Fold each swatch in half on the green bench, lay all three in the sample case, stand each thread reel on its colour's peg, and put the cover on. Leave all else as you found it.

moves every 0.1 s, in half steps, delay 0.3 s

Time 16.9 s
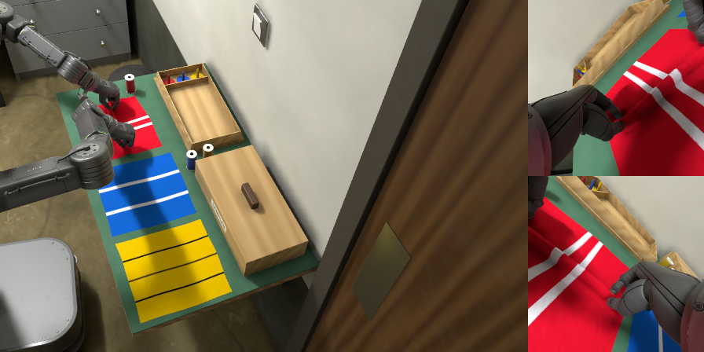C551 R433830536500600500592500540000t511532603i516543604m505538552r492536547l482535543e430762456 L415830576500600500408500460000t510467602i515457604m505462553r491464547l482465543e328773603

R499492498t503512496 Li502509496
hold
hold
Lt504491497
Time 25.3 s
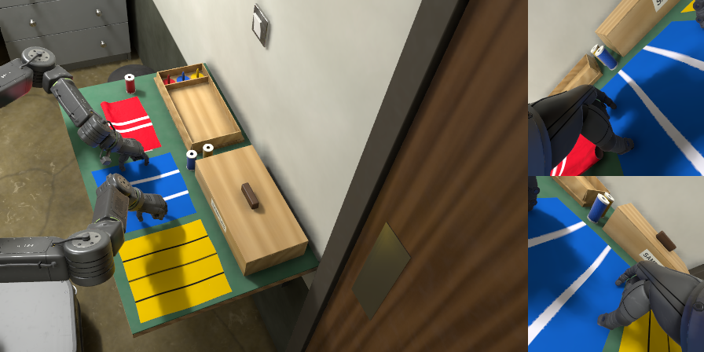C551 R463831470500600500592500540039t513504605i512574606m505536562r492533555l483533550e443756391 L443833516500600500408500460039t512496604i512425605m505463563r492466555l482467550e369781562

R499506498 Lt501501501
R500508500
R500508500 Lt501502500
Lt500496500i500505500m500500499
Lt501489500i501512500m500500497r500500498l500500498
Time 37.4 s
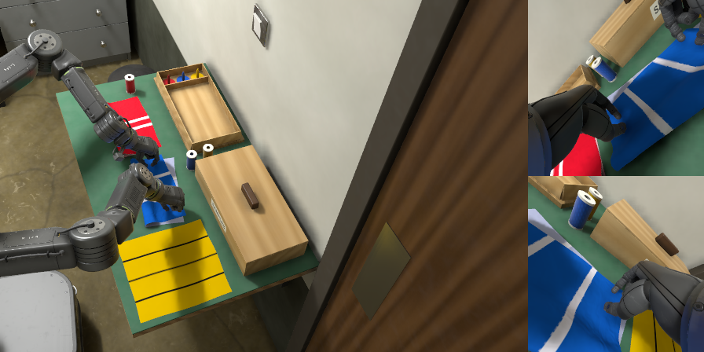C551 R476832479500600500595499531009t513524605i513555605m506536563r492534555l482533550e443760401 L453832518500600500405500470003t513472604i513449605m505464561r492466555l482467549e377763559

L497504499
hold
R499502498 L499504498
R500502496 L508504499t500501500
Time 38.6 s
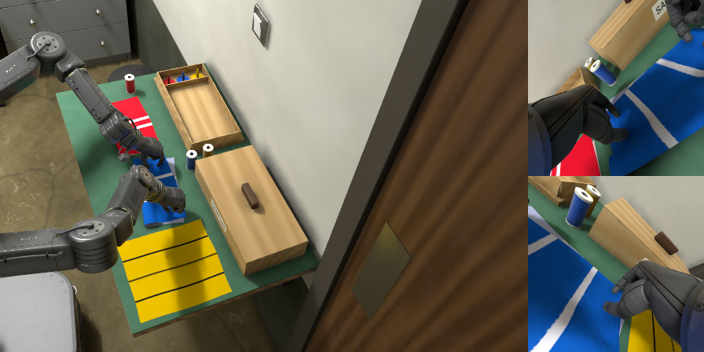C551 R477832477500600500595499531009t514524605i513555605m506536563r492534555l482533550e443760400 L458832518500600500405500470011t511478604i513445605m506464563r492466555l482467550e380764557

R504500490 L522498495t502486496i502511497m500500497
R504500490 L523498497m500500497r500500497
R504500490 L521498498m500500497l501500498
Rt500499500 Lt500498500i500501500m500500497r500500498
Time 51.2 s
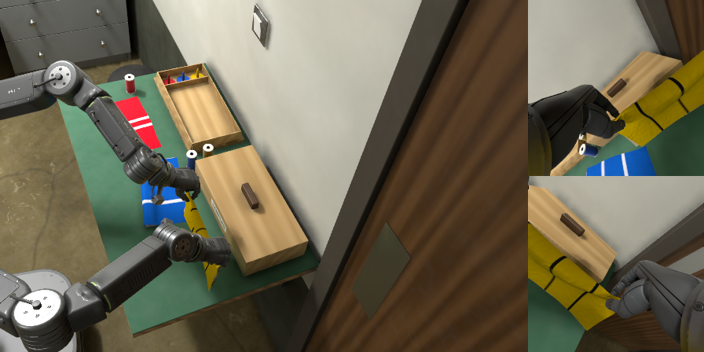C551 R513795418510599504591489540000t513529604i514541603m506538553r492536547l482535543e432748355 L493795463510599504409511460000t514466603i514454604m505463552r492464547l482465543e411742503

R458580483 L458580483e505536513
R442574477501500497500 L442576477500500496500
R434572474501500497500 L434572474
R431570471 L431570471501500497500
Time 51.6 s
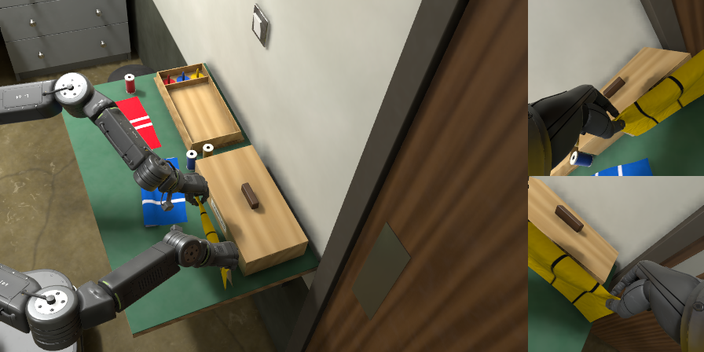C551 R515805418513599506591486540000t513529604i514541603m506538553r492536547l482535543e434752356 L495805464512599506409514460000t514466603i514454604m505463552r492464547l482465543e413750504

R428568470501500497500 L428568468
R426568469 L428568468501500497500e505524491
R429564471502500499500 L430564469e505516485
R439554474502500499500 L439556474e505524487
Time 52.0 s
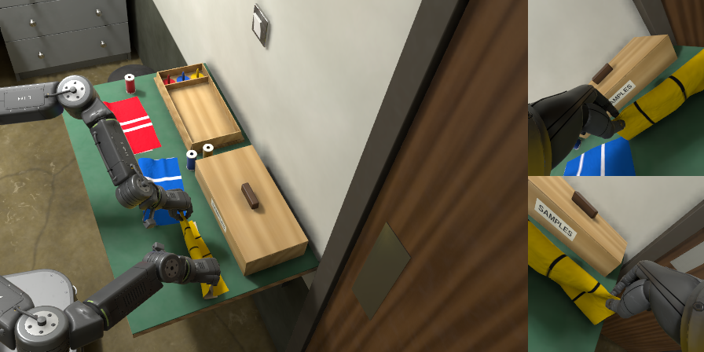C551 R503819413515599506590484540000t513529604i514541603m506538553r492536547l482535543e428759345 L482819458515599506410516460000t514466603i514454604m505463552r492464547l482465543e413755506

R453542481 L453542481
R472524490 L472524490500500500500
hold
R496500500
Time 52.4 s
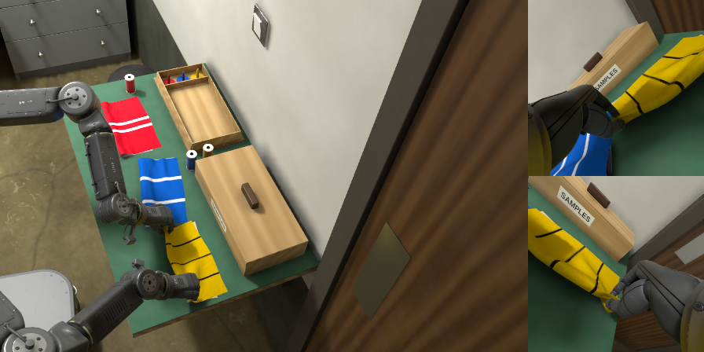C551 R492829408516598507590482540000t513529604i514541603m506538553r492536547l482535543e422764338 L472829453516599507410517460000t514466603i514454604m505463552r492464547l482465543e414759505

hold
hold
Ri501493497
R496494502t501507498i501498499m500500501r500500501l500500501 L496494502t500495498i501505498m500500502r500500501l500501501
R496482500497500503500t500497500i499510502m500500503l501499503 L496480500498500505500t500507500i500494500m500501506r500502503l500500503
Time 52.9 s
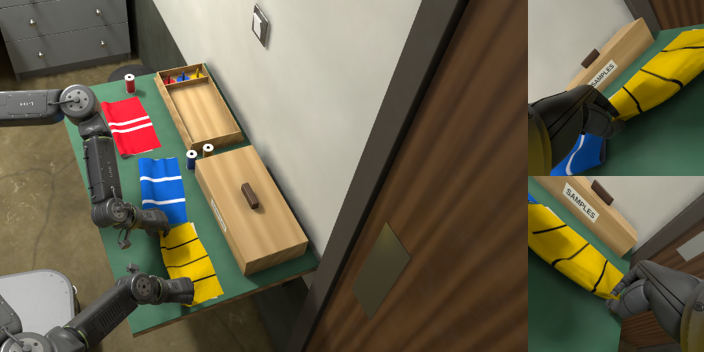C551 R491831407516599507590483540000t513529604i514541603m506538553r492536547l482535543e422765337 L470831453516599507410517460000t514466603i514454604m505463552r492464547l482465543e414760504

R494468501495500509500t500488501i498520502m500500506r500499504l501498506 L493466499496500510500t499517501i499485501m500502506r500501505l501503505e496470502
R490458502492500517500t500485501i498521502m499499508r500498507l500499504 L495458493494500516500t499519501i499483501m500500507r500501507l501502505e496458495
R490458507491500519500 L496458491492500521500t499514501m500500504e495458493
R489468511491500519500m500499503l500500501 L499470487491500519500m500499504l500500503e498484496
R490484513492500517500t500498500m500500502l500500501 L502484488492500517500m500500502e501504497
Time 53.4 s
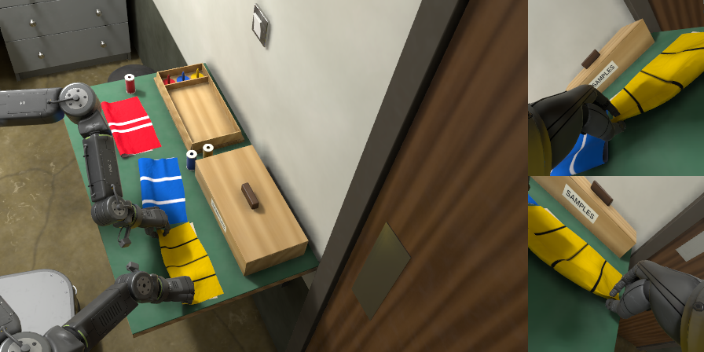C551 R490828407514599506591485540004t513527604i514550605m506537556r492535549l482534545e422763337 L470828453513599506410514460002t513471603i514449604m505464557r492466550l482466545e414758505

Rm500500501r500500501 L501494493e502512499
R496498506l500500501 Le502512499
Re506492508
Rl501500501
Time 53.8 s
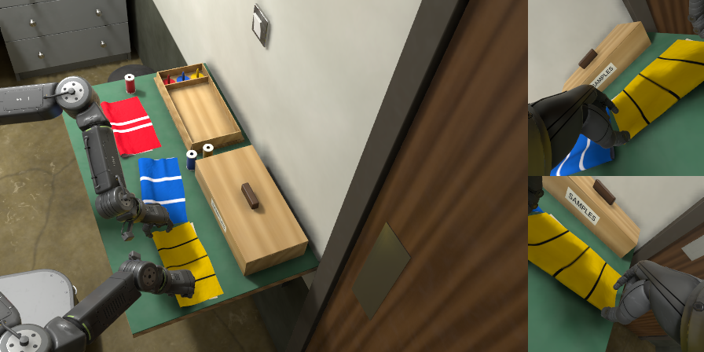C551 R488823408503600501592497540023t513515604i513564605m505536562r492534555l482533548e423759339 L470823451502600501409502459022t512485604i513436605m505463562r492466555l482467550e414753504

L498498501
hold
Rl500500501
Lt500501500i500499500
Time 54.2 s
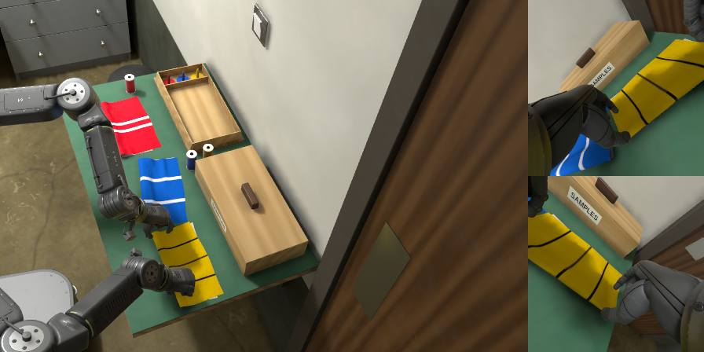C551 R488823409501600500592499540023t513515604i513564605m505536562r492534556l482533549e424757341 L470823450500600500409500459023t512485604i513436605m505464563r492466555l482467550e414755504

Lt500506501i501493501m499499509
Lt500515501i504484501m498488529
Lt500521500i505481500m499469540
Lt500520498i505484499m500451532
Li504490498m501462515
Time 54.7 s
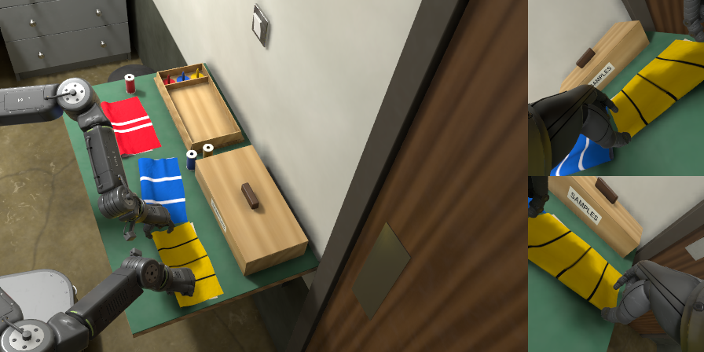C551 R488823409501600500592499540023t513515604i513564605m505536562r492534556l482533550e424757341 L470823450500600500409500459028t512488605i513432606m505464568r492466555l482467550e414755504

Li502494499m501477502
Lm501489499
hold
Ri500501500
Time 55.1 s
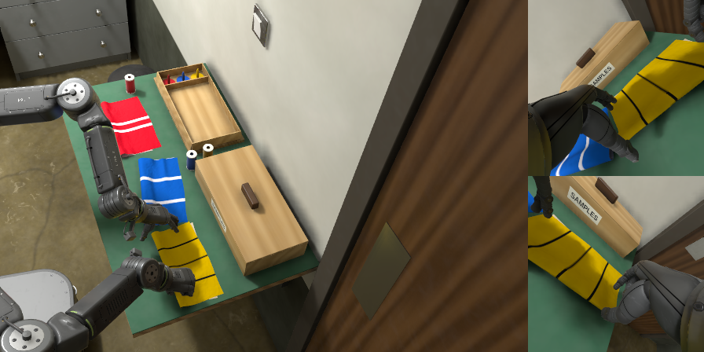C551 R488823409501600500592499540023t513515604i513564605m505536562r492534556l482533550e424757341 L470823450500600500409500459081t512510603i519412605m505417606r492466555l482467550e414755504

Rt500494501i501507501m500501508
Rt500485501i503515501m499508526
Rt500479500i505519500m499532540
Rt500480498i505516498m500550533
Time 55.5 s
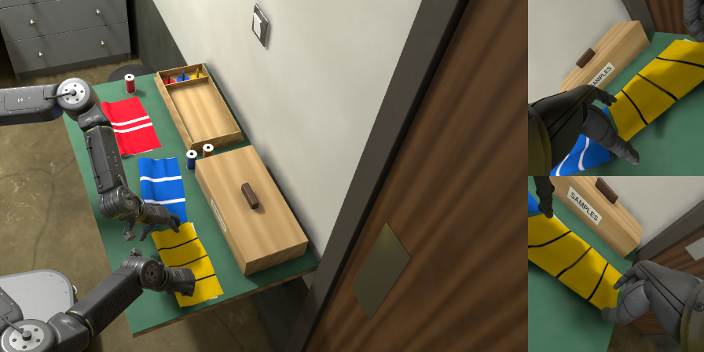C551 R488823409501600500592499540025t513514605i513566606m505536564r492534556l482533550e424757341 L470823450500600500409500459081t512511603i519412605m505411605r492466555l482467550e414755504

Ri505511497m501540517
Rm501524502
Rm501511500
hold
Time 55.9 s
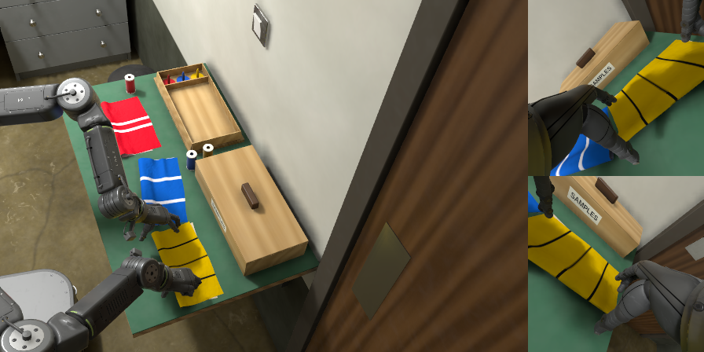C551 R488823409501600500592499540078t513491604i518585606m504579606r492534556l482533550e424757341 L470823450500600500409500459081t512511603i519412605m505410605r492466555l482467550e414755504

hold
R498500501500498500500t500509501i500497500m500493500 L496502502500498500500t500495501i500505500m500506500
R499504503498496501500t500515502i500491500m500488500 L494504501t500490501i500511500m500511500
R499508503499494503500t500515501i500491500 L491510499500496500500t500486501i501511500m500513500
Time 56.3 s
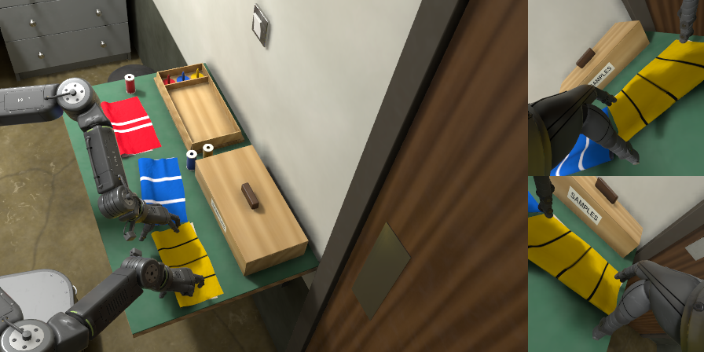C551 R488823409501600500592499540081t513489603i520586605m505590606r492534556l482533550e424757341 L470823450500600500409500459081t512511603i519412605m505410605r492466555l482467550e414755504

R499512503t500512500m500489500 L491512499498496501500t500487500m500513500e504520498
R498518501500496500500t500510500i500494499m500489500 L493520499498496501500t500488500i500507499m500512500
R498524501t500506500i500491500m500488500 L494526501t500488500i500511500m500512500
R498528501t500505500i500490500m500495500 L496528502t500495500i500503500m500501500
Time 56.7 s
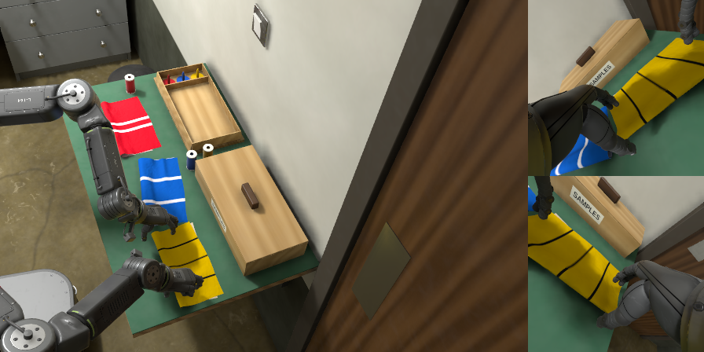C551 R488824409500600500591500542061t513504605i520576606m505578606r492534556l482533550e424757341 L469824450500600500409500458063t512499604i520424606m505422605r492466555l482467550e414755504

R498530501t500504500i500496500m500495500 L496530502t501491500i500504500m500503500r500500499l500500498e504534498
R496526502i500496500m500496500 L498526501t500497500i500503500m500503500r500501501l501500500
R496520502t500500499m500498500 L498520501t500499500i500502500m500502500
Rt500505499i500494499m500497499r500500499l500500499 L498512501t500494499i500505499m500505499r500500499l500500499
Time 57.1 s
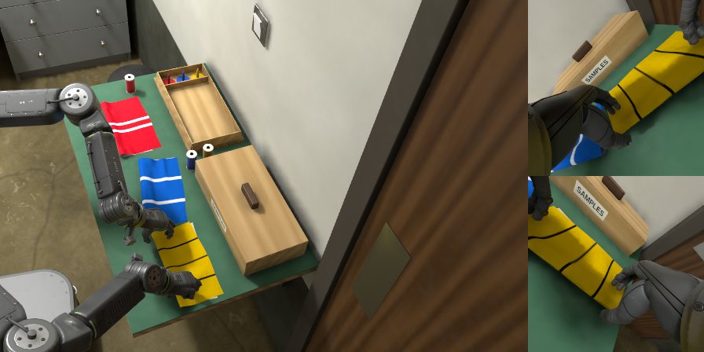C551 R488829409500600500590500544042t513512605i520566606m505567606r492534556l482533550e425759342 L469829450500600500410499457043t512487604i520431605m505432605r492466555l482467550e414760504

R498504501t500501500i500498500r500501500l500499500 Lt500501500i500501500m500500501r499500500l500500501
Ri500500499m500499500r500501500 L496500502t500495500i500503500m500503500r500500499l499500500
Ri500502500m500501500r500500501 Lt500503500i500500501m500500501r500500501l500500501
Lt500502500
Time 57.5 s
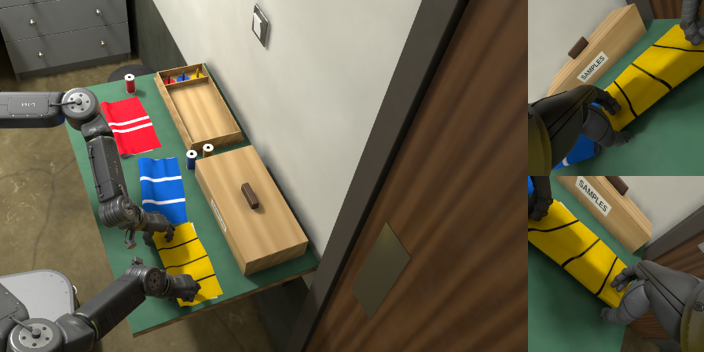C551 R488832409500600500590500544034t513516604i520562605m505563605r492534555l482533550e426760342 L469832450500600500410499457034t513482604i520436605m505436605r492466555l482467549e415763504

Rl500501500
hold
Rt500506500i500495500m500496500r500500499 Lt500495500i500506499m500506499
R499498503 L501498502t500495500
Ri500495500m500495500 L502498504i500506500m500506500
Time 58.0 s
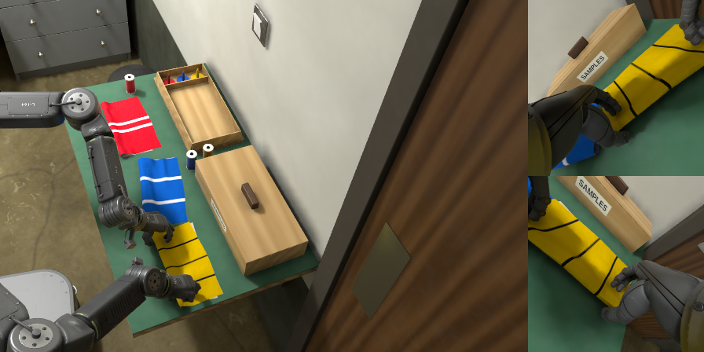C551 R488832409500600500590500544037t513515605i520564605m505564605r492534556l482533550e426760342 L469832450500600500410500457036t512485604i520436606m505437606r492466556l482467550e415763504

R502498504t500505500i500495500m500496500 Lt500496500i500504500m500505500
Rt500504500i500495500m500496500 L501498502i500504500m500504500
R502498504t500505500i500495500m500496500 L501500502t500496500i500505500m500505500
Rt500504500i500495500m500496500 L501500502t500496500i500505500m500505500
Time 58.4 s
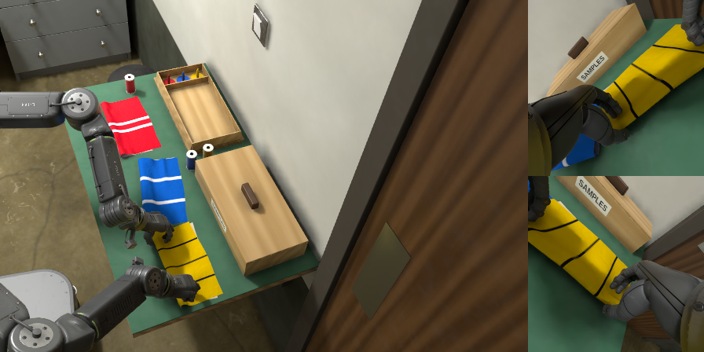C551 R489832409500600500590500544025t513521605i520558605m505559605r492534555l482533550e426760343 L469832450500600500410499457024t513480604i520443605m505443605r492466556l482467550e415763504

R501498502t500504500i500495500m500496500 L502498504t500496500i500505500m500505500
R501498502t500505500i500494500m500496500 L502498504t500496500i500505500m500505500
R501498502t500505500i500494500m500496500 L502498504t500496500i500505500m500505500
R502498504t500506500i500494500m500495501 Lt500496500i500505500m500505500
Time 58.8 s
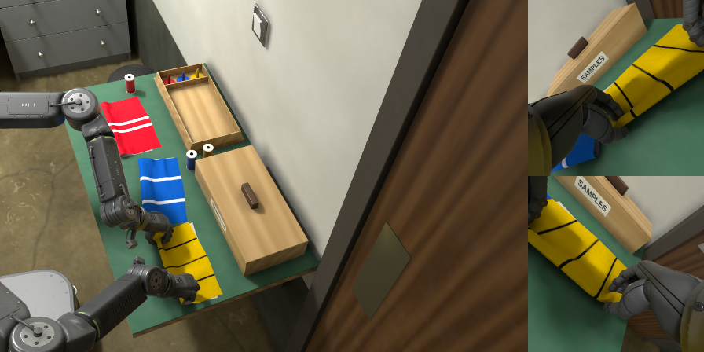C551 R489832410500600500590500544016t513525605i520554606m505554605r492534555l482533550e427760343 L470832450500600500410499457016t513476604i520448605m505448605r492466556l482467550e415763504

Rt499506499i500493499m500495500 L502498504t500496500i500506500m500505500
R502500504t500506500i500493500m500495500 Lt500495500i500506500m500505500
Rt500506499i500494499m500494499 L502500504t500495500i500506499m500506500
R501498502t500506500i500495499m500494500 Lt500494499i499506498m500506499
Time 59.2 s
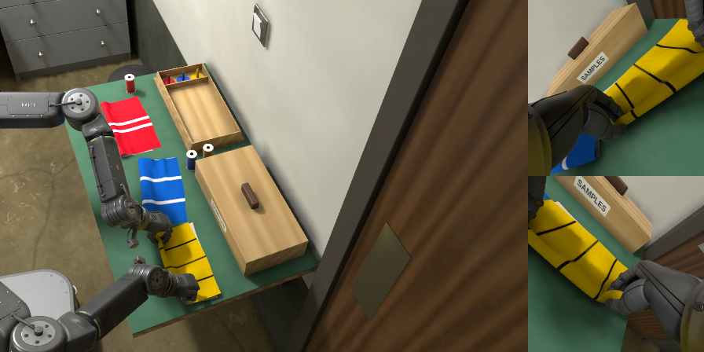C551 R490832410500600500590500544005t513530605i520546606m505549606r492534555l482533550e427760344 L470832450500600500410500457005t513472605i520454606m505454606r492466556l482467550e415763504

Rt500507499i499495498m500494499 Lt499492499m500506499
R501498502t500504499m500493499 L498498501t499495499i499502500m500503499
R501494502t500509497i498498499m500496498 L501494502t500488496i498504498m499505497r500500499l500500499
R503488503t501516495i498496499m499494497r500500499l501500499 L503486503t501481493i497509497m499509495r500500497l500500498
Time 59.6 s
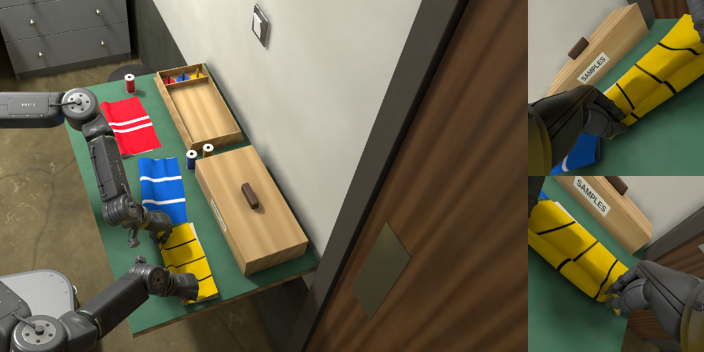C551 R490832410500600500590500544000t513531606i521542605m506545607r492534555l482533550e427760344 L471832451500600500410500457000t513471605i520459605m506459606r492466556l482467550e415763504

R504478505t502523491i497493497m499491494r500500497l501500498 L504478505t501477491i497510496m498510494l501500498
R508468508t502524490i497491496m499490494 L508468508l501500498e499476498
R510460509l501500498 L510462509r500500498l501499498e498468496
R510460509t502523491i497490496r500500498l500500498 L512460508i496509496r500500498e498466494
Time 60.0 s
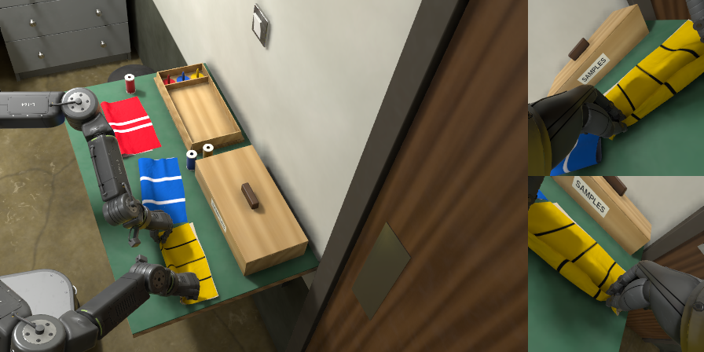C551 R491831410500600500590500544000t512533606i520542605m506544606r492534555l482533550e427760344 L471831451500600500410499457000t513470605i520459605m507460605r492466554l482467549e415763504

R509464507r500500498 L509464507t502477491r500500498l500500498e499474494
R507472506r500500498l500500498 L507474506r500500498l500500498e499480494
Rr500500498 L502484504r500500498
Rt502524491r500500498l500501498 Lm497510495r500500498l500500498
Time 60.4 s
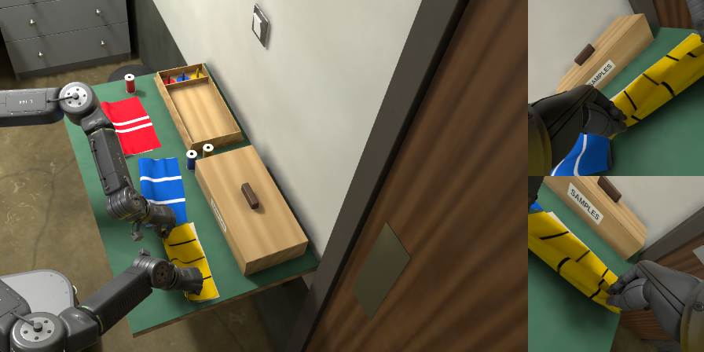C551 R493824412500600500590500544000t513533606i521542606m508544606r492534551l482533547e428757345 L474824452500600500410500457000t513470605i520460605m507460605r492466551l483466546e414757504

Rr500500498 Lr500499498l500499498
Rr500501498l500501498
Rm496489494
R498494501 L499494503r499499499l500499499
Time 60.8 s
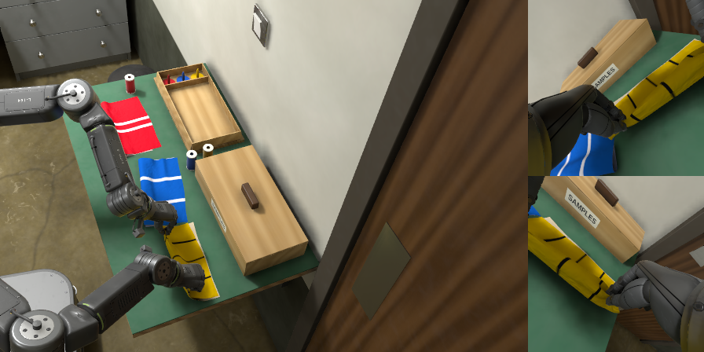C551 R494822412500600500590500544000t513534606i521542606m508544606r492533549l482534545e428757345 L474822452500600500410500457000t513470605i520459605m507460606r492466549l482467544e414755504

R498476501m498488494r499501499l500501499 L499478503
R497454503i496489495 L497456503e495466498
R489426511t502522491m502492496 L491428510r500499499e485428500
R480406524502502499500r500501499 L484408524502502499500e474408511
